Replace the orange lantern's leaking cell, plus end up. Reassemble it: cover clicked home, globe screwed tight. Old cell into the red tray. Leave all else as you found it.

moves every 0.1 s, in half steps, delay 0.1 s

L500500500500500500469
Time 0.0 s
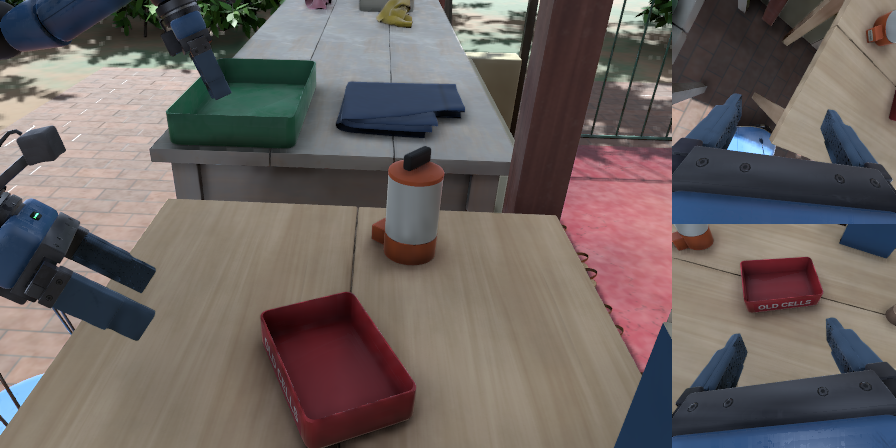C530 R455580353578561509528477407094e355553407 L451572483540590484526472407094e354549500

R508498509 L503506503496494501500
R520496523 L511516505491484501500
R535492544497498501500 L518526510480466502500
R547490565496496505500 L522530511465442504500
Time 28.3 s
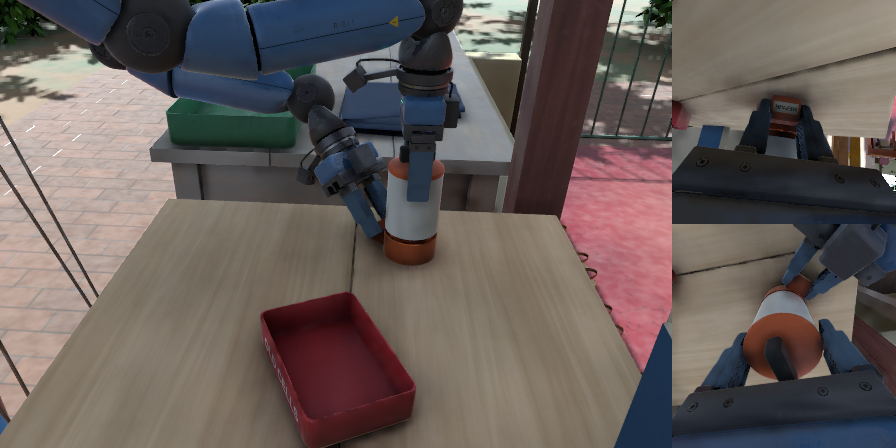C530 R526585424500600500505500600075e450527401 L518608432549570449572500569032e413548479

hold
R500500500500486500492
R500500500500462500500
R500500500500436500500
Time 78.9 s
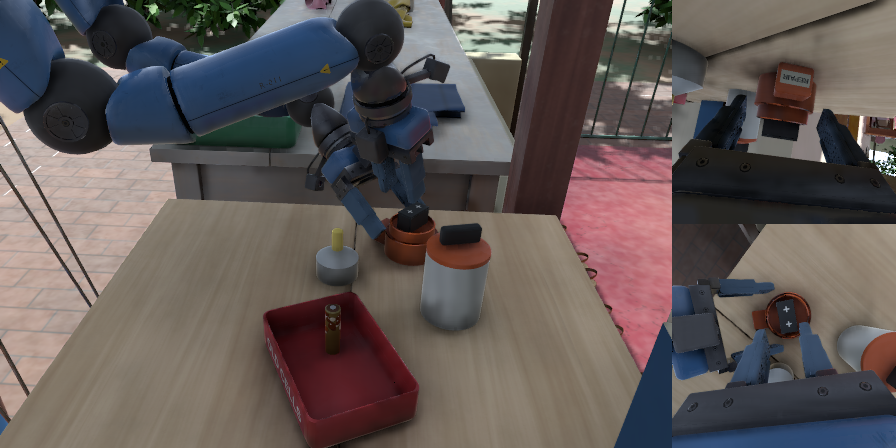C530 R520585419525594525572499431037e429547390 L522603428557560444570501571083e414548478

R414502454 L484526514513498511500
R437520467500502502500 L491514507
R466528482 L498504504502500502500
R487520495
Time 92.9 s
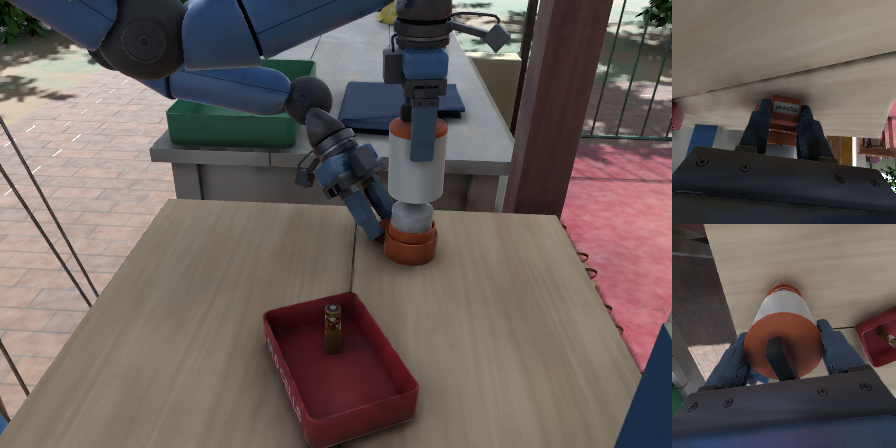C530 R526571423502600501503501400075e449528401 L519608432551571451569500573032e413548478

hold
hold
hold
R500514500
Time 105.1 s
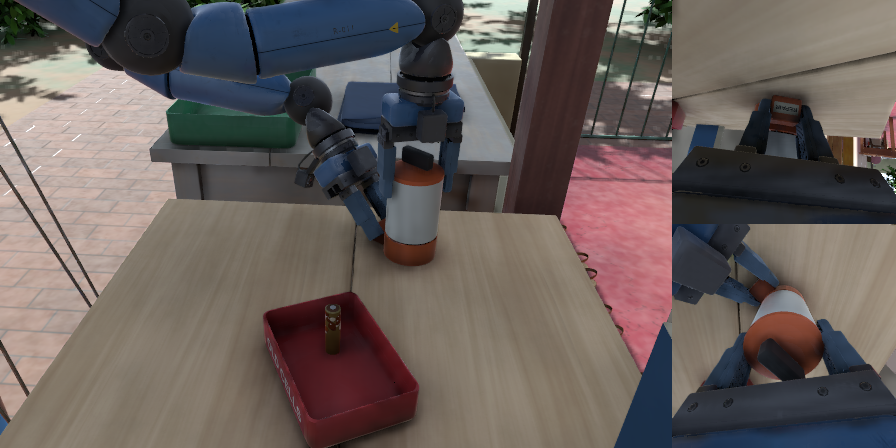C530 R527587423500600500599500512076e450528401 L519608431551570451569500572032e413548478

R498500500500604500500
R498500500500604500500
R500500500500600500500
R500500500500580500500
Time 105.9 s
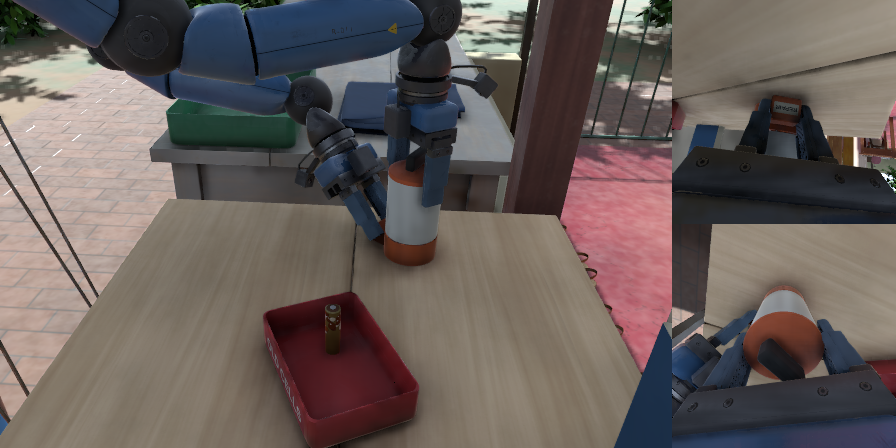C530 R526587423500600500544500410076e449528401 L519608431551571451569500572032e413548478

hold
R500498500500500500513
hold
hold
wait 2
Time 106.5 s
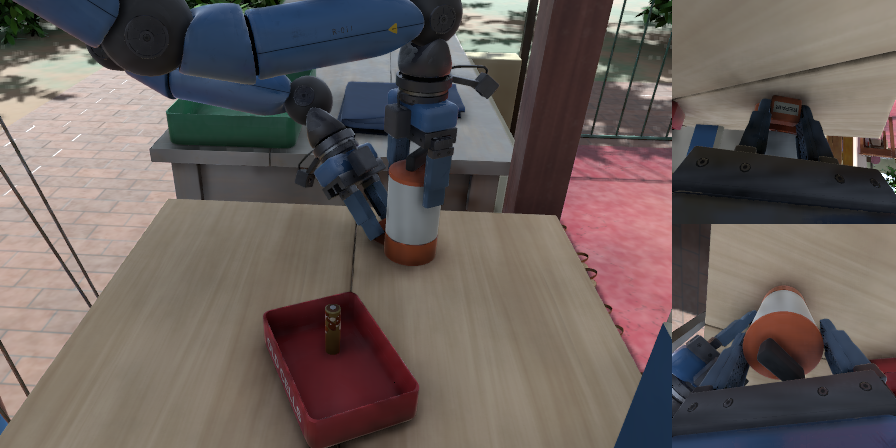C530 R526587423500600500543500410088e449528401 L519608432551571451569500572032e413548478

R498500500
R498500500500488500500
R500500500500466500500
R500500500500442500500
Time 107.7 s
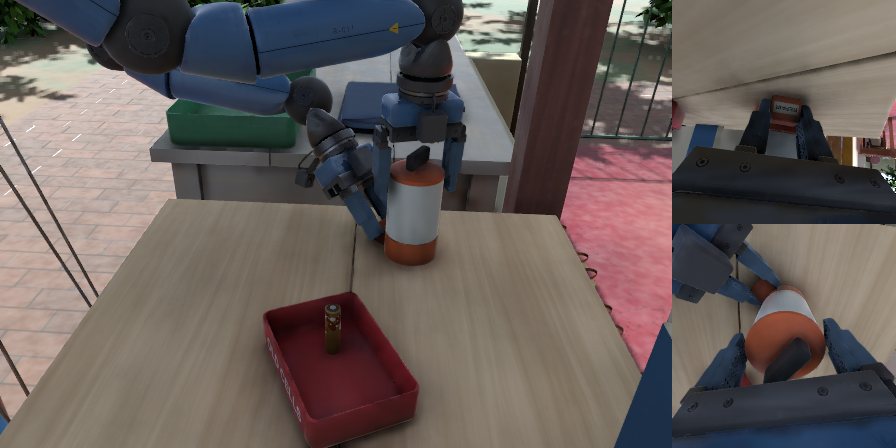C530 R526587423500600500595500533089e450528401 L519608432551570451569500572032e413548478

R500500500500436500500
R500498500500460500500
R500498500500482500500
hold
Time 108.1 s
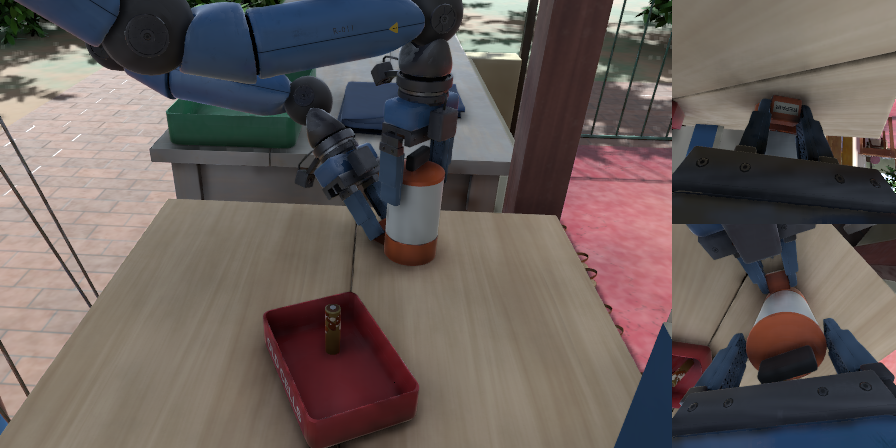C530 R526587423500600500573500569089e450528401 L519608432551570451569500572032e413548478

hold
R500500500500502500496
hold
hold
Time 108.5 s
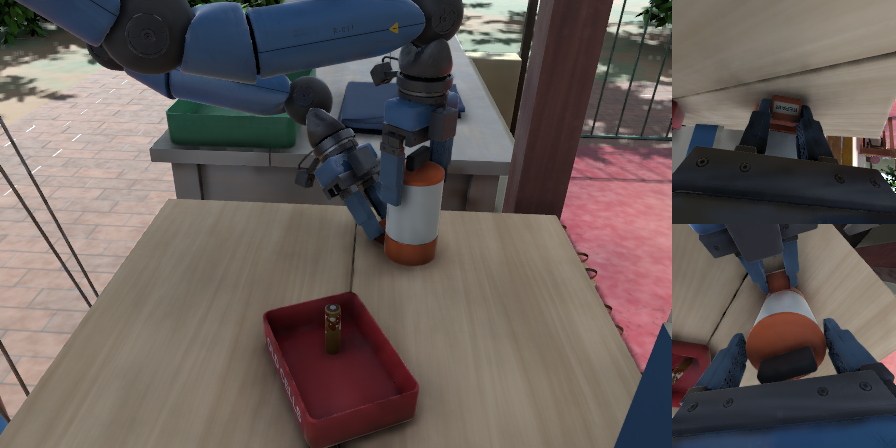C530 R526587423500600500573500569089e450528401 L519608432551570451569500572032e413548478

hold
R498500500500500500496
hold
R498500500500500500496
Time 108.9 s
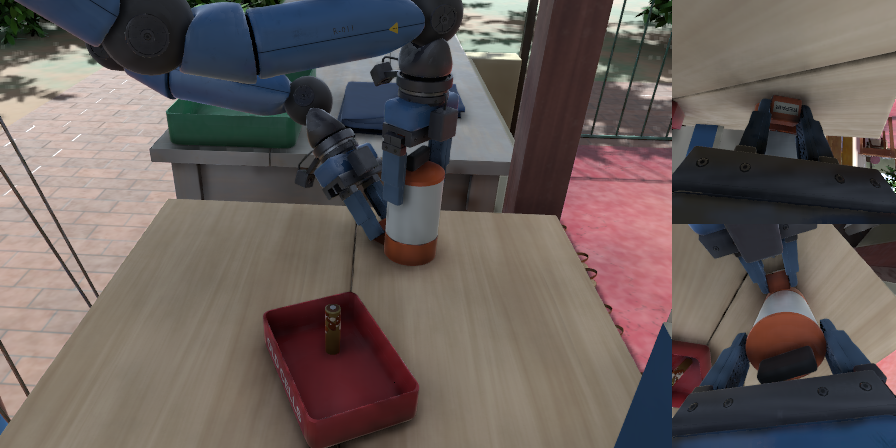C530 R526587423500600500573500569081e450528401 L519608432551570451569500572032e413548478

hold
R498500498500500500496
hold
R498500498500502500496
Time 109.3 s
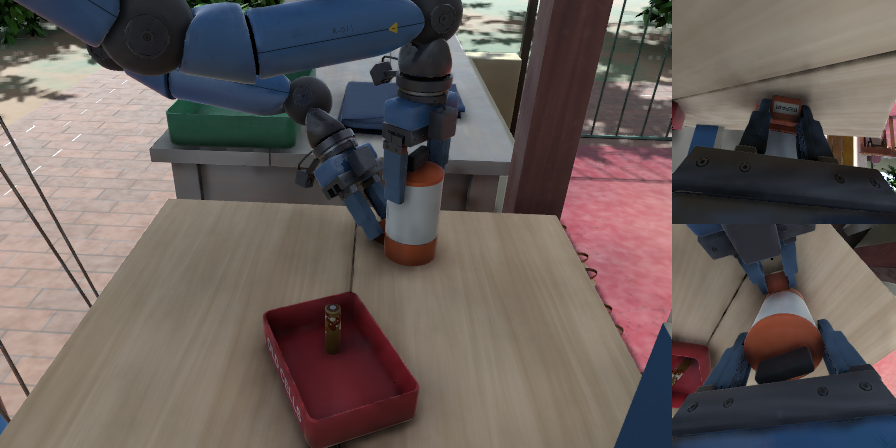C530 R526587423500600500573500569076e449528401 L519608431551570451569499572032e413548478

R498500498500522500500
R498500498500546500496
R498500498500572500500
R498500498500592502500
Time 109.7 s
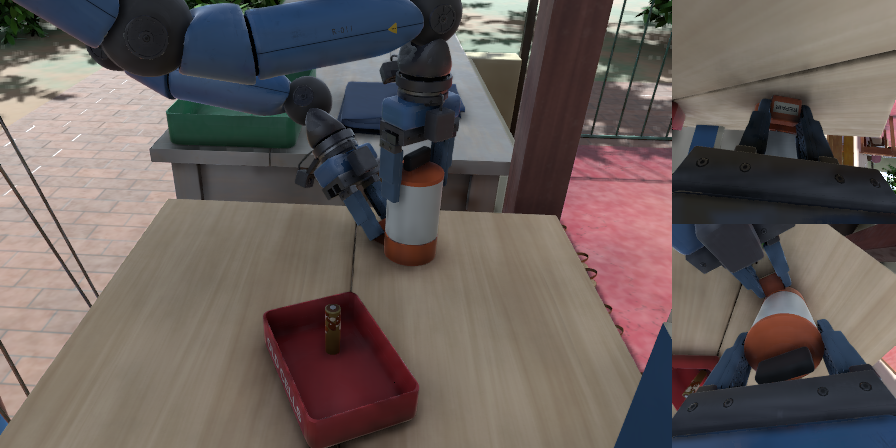C530 R526587423500600501587500550076e449528401 L519608431552570451569499572032e413548478

R500500498500602502500
R498500498500604500500
R498500498500602500500
R498500498500598500500
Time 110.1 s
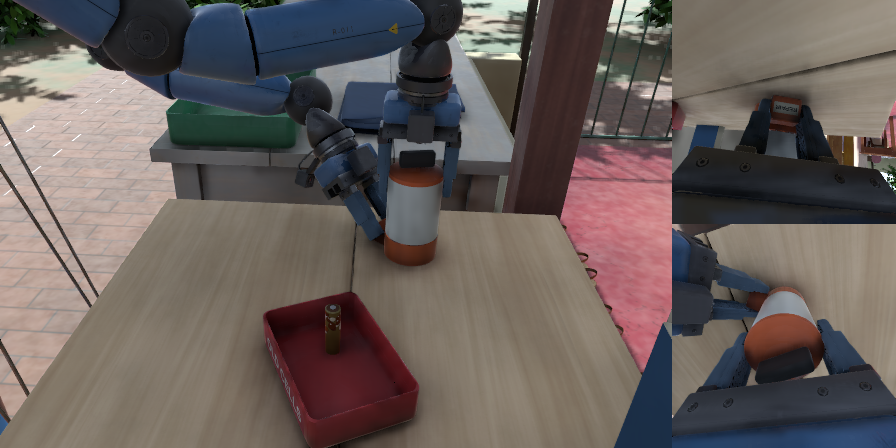C530 R526587423500600501597500477076e449528401 L519608431551570451569499572032e413548478

R498500498498584502500
R498500498498568502500
R498500498500554500505
R502500500500554498500
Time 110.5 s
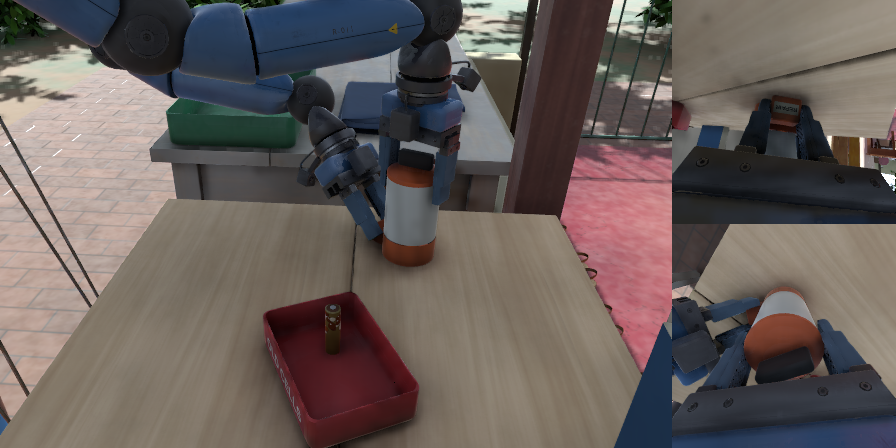C530 R526587423499600500573501432076e449528401 L518608431548570448573500568032e414548478

R502500500500544498505
hold
hold
R502502500498516500500
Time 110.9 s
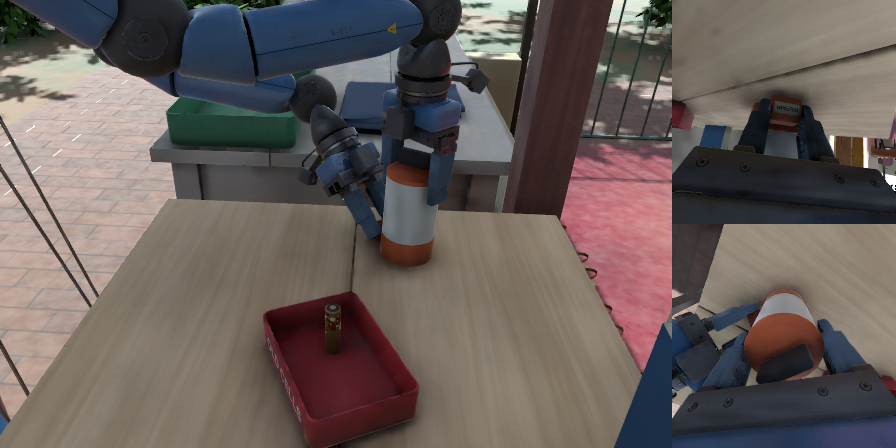C530 R526587423500600501562501422076e449528401 L519608431548570448573501568033e414547478

hold
R502502500
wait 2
R502502500500514500513
hold
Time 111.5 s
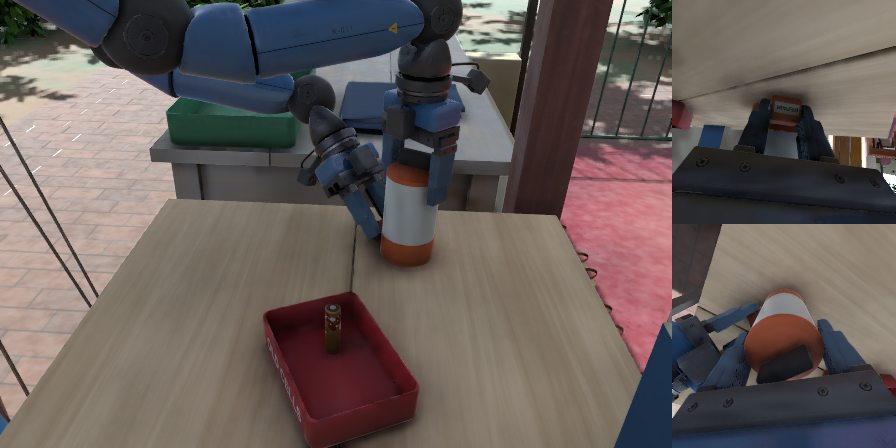C530 R526587423500600500562501421076e449528401 L518608431549570448573500569033e414547478

hold
hold
hold
hold
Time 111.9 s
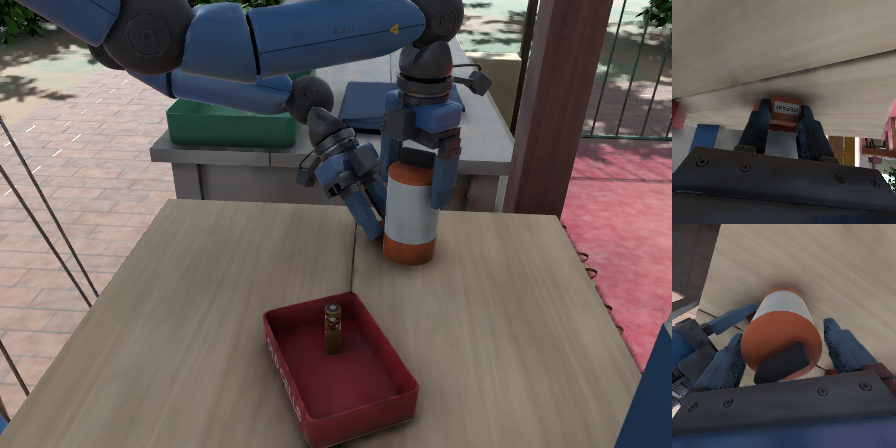C530 R526587423499600500559501419089e450528401 L519608432551570451569500572033e413548478

R500498500500492498500
R500498500500468498500
R498498500500440500500
R500498500500416500500
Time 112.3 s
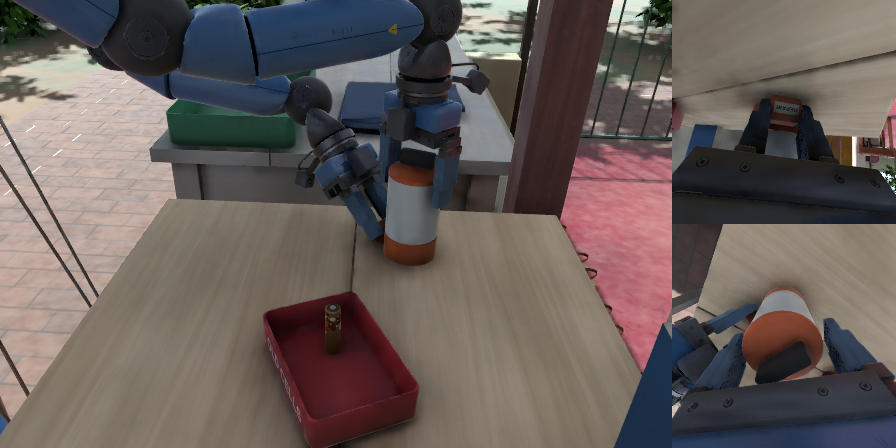C530 R526587423500600500566500425089e449528401 L519608432552570451569500573032e413548478

R500498500500404500500
R500500500500398500500
R500500500500396500500
R500498500500396500500
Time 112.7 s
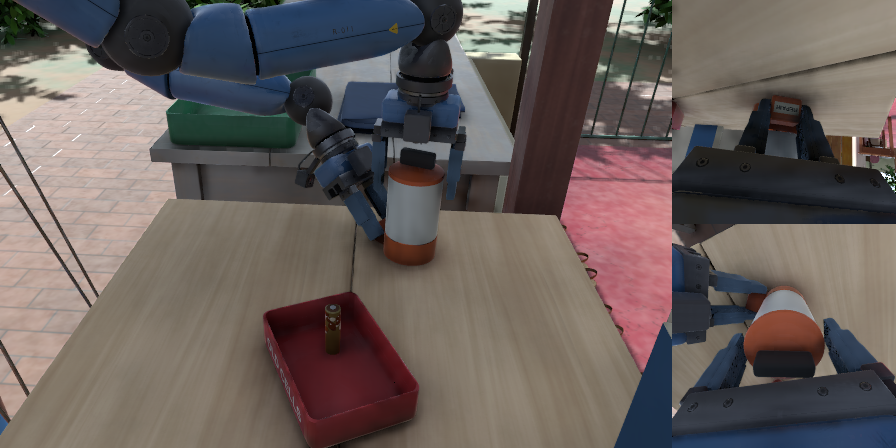C530 R526587423500600500599500485089e450528401 L519608432552570451569500573032e413548478

R498498500500396500500
R498500500500396500500
R500500500500398498500
R500498500500398498500
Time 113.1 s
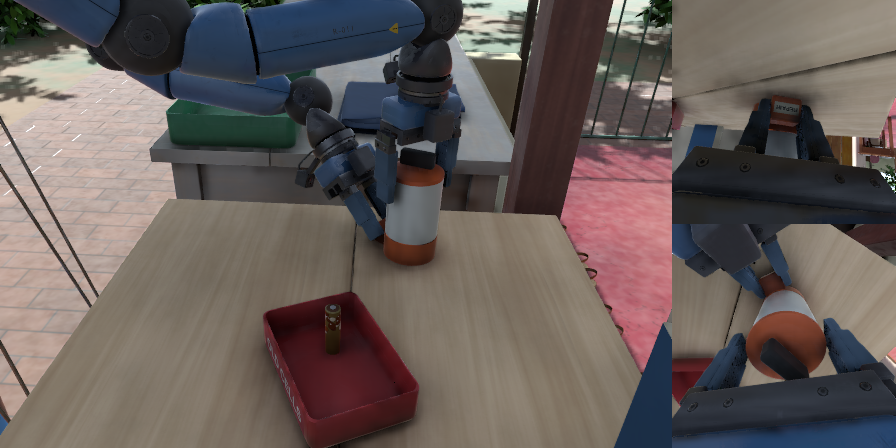C530 R526587423500600500580500560089e450528401 L519608432552570451569500573032e413548478

R498500500500396500500
R500500500500396500500
R500498500500396500500
R500498500500396500500
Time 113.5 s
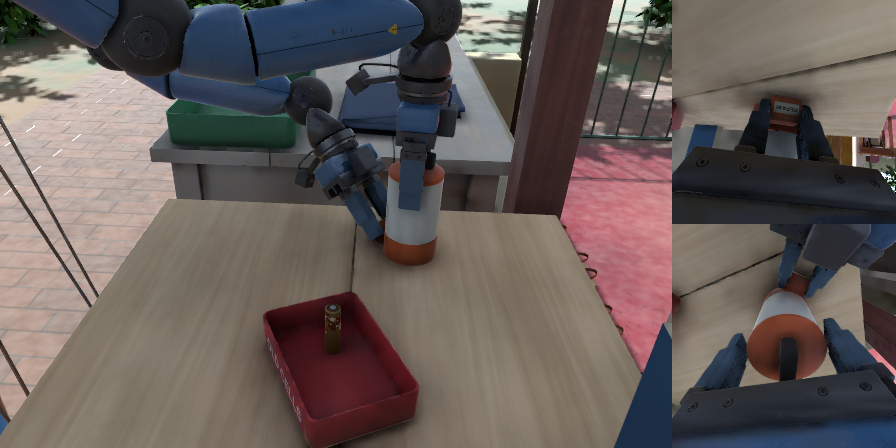C530 R526587423500600501515499599089e449528401 L519608432552571451569500573032e413548478

R500500500500396500500
R500500500500398500500
R498498500500398498500
R498498500500396498500
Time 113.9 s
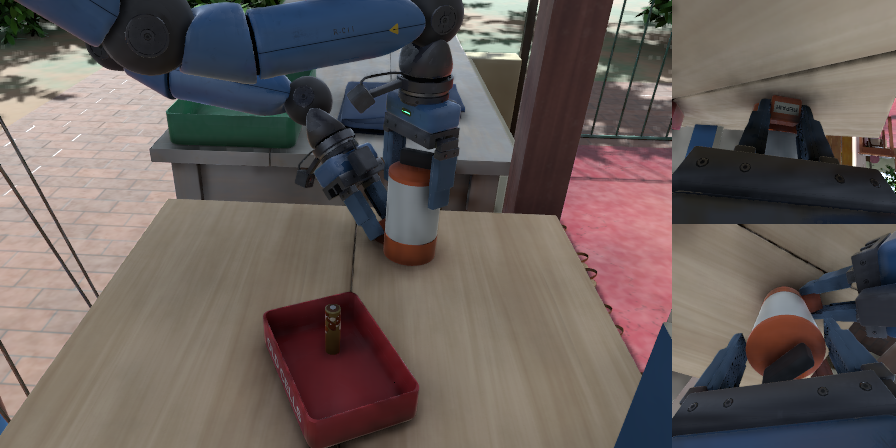C530 R526587423500600501440499580089e450528401 L519608432552571451569500573032e413548478

R498500500498396500500
R500500500498396500500
R500500500500396500500
R500498500500398500500
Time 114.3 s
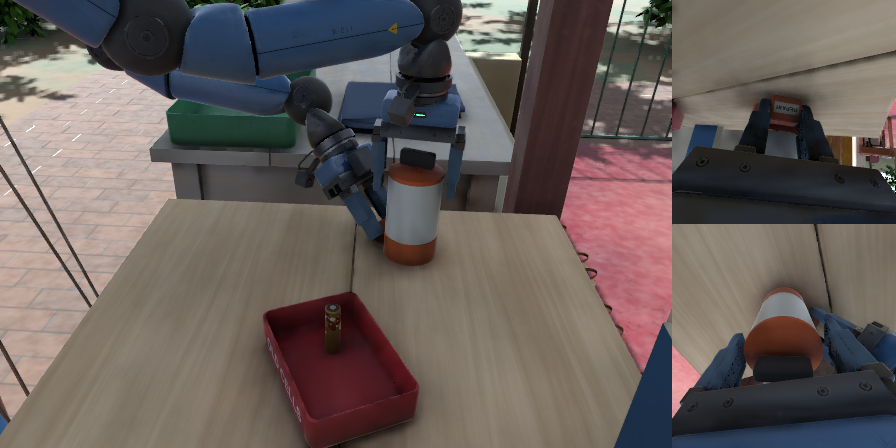C530 R526587423500600500401500514089e449528401 L519608432552571451569500573032e413548478

R500498500500410500500
R500500500500432500500
R500500500500458500500
R498500500500482500500
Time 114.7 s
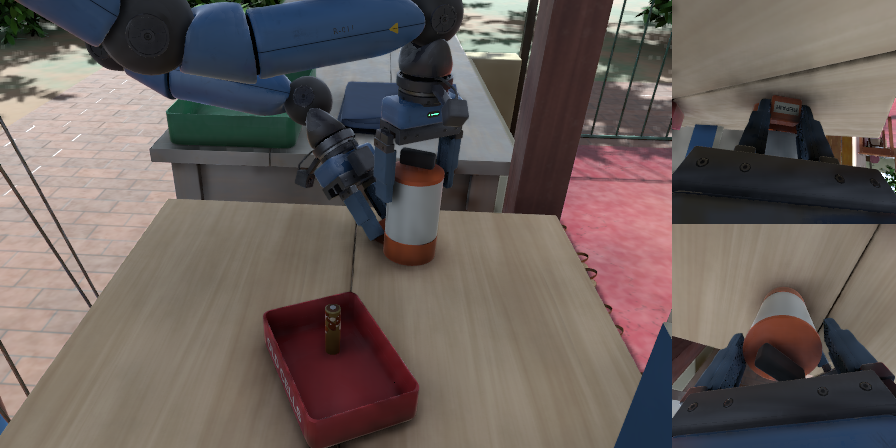C530 R526587423500600500413500450089e450528401 L519608432552571451569500573032e413548478

hold
hold
R500498500
R500498500500500498496
hold
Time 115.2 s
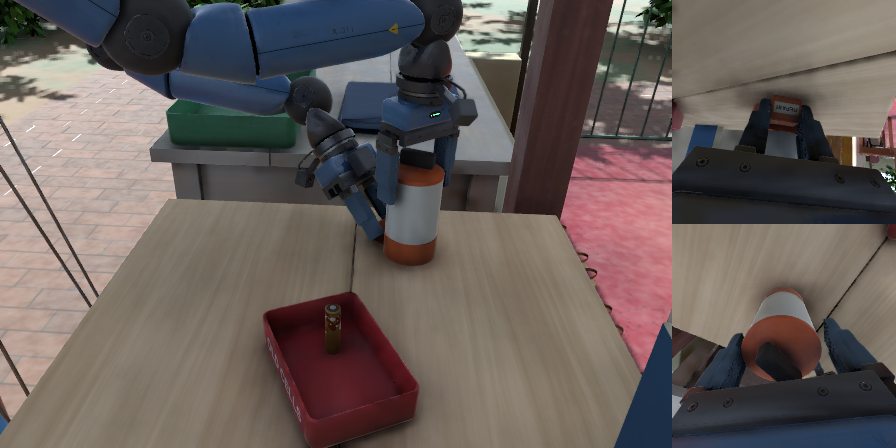C530 R526587423500600500418500443089e450528401 L519608432552571451569500573032e413548478

R500500500500500500500
hold
R500498500500500500496
hold
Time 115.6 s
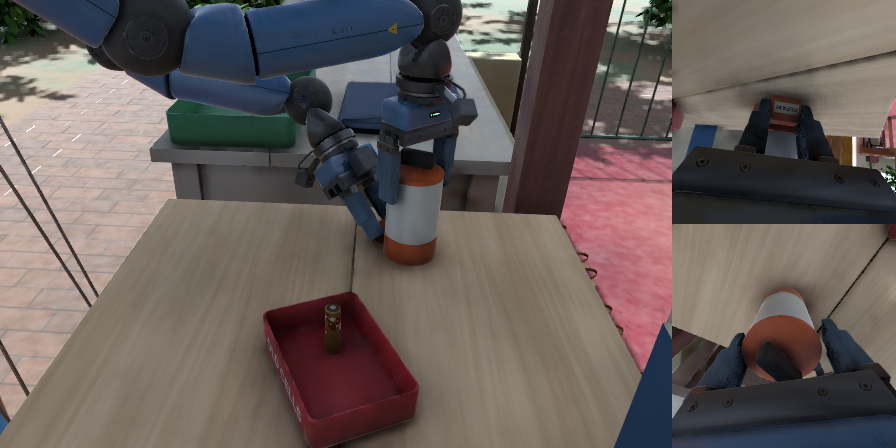C530 R526587423500600500418500443085e449528401 L519608432552571451569500573032e413548478

R498500500500500500496
hold
R498500500500500500496
hold
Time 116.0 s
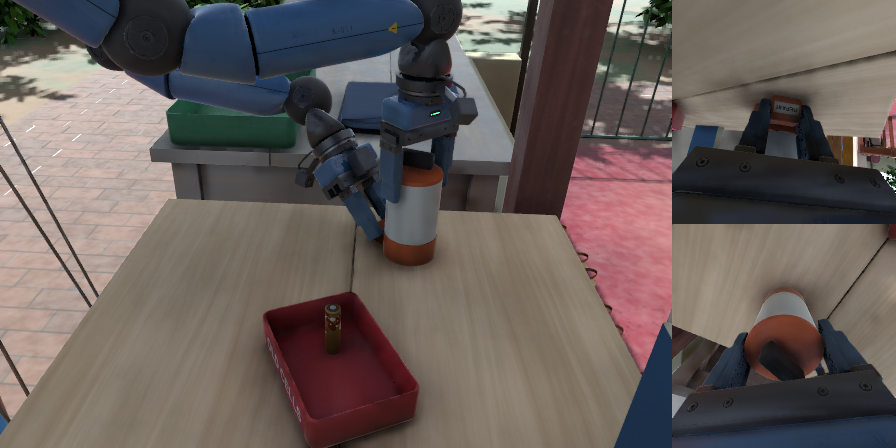C530 R526587423500600500418500443077e449528401 L519608432552571452569499572032e413548478

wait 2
R498500500500514500496
R498500500500536500500
R500500500500568500500
R504502500500598500500
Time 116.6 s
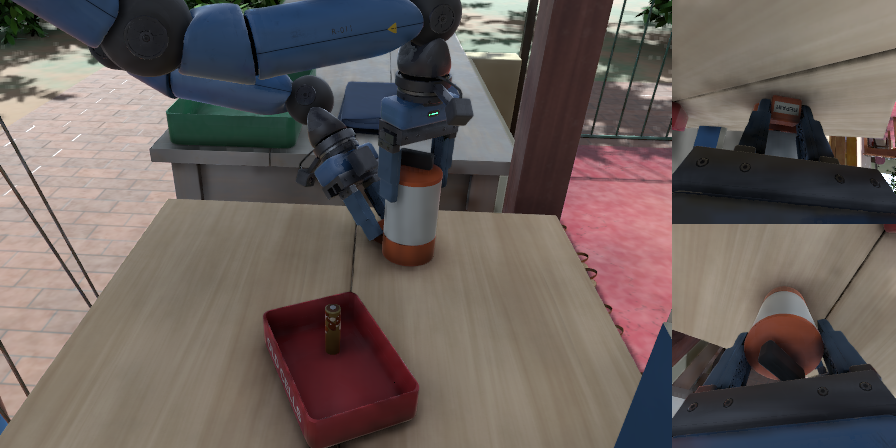C530 R526587423500600500413500450076e449528401 L519608431550571450571500570032e414547478

R506502503502624498500
R502504500502624496500
R506506503500632496500
R504506500500624498500
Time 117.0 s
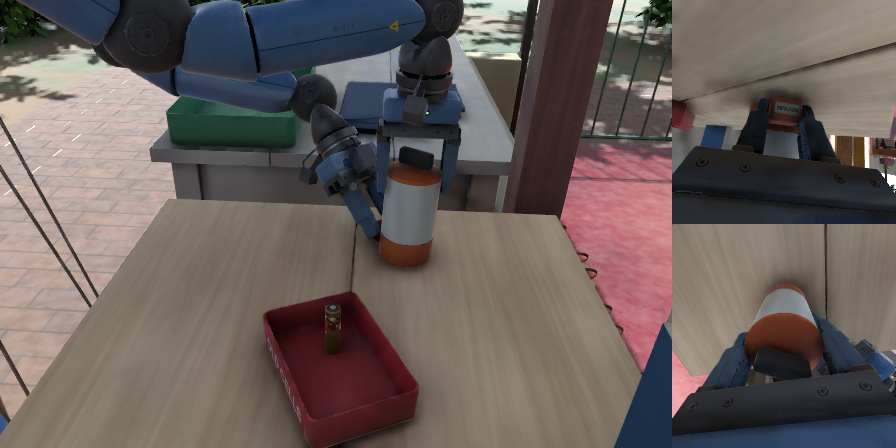C530 R526586423499600500402499519076e450528401 L519608432548570448573500568035e415547478

R508508503500632496500
R504510502500628498505
R504512502500628498500
R506516505500630498505
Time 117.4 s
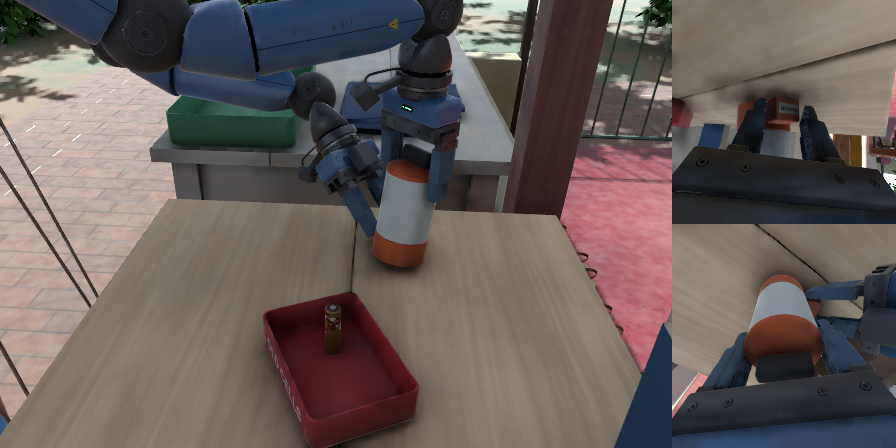C530 R526585422499600500444499583076e450527401 L518607433549570448573501569041e414547479

R501516506502626500500 L503512490
R497518508504620502500
R502520518510614501500
R512524521514614498500
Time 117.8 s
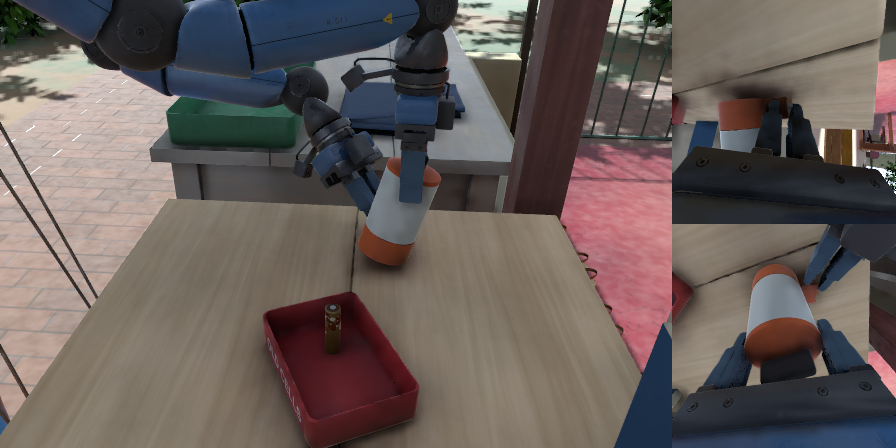C530 R525584420500600494529505596076e450527401 L519604436554569452568498573003e412548479

R515522512511602495500
R514508500498460500505 L505510492500502502500
hold
hold
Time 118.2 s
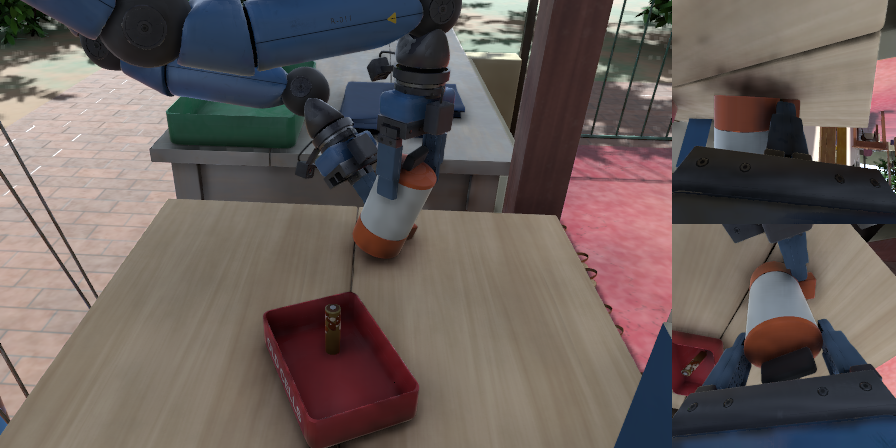C530 R524584421497600495565506575077e451526401 L520605435555568452567498575000e412549479

hold
hold
hold
R498508504502500502500
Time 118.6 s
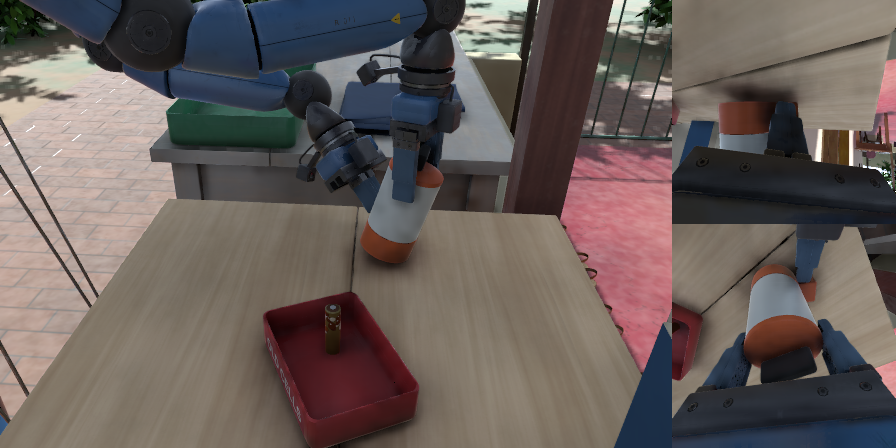C530 R526584420499600495549505587077e450527401 L520606434554569452568498574000e412549479

hold
L502500498
L493490505
L482474516
